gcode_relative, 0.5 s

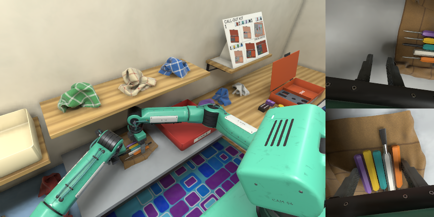R 666 14 857, 0 0 -100, -100 -1 0, 83. L 619 173 908, 36 -2 -93, -5 -100 0, 27. Base. Camera 65 281 1605, 64 -46 -61, -59 -81 -1

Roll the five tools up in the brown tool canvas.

T1 G91 G1 X4.4 Y-0.5 Z-0.2 A0.0 B0.2 C0.0 S74.8
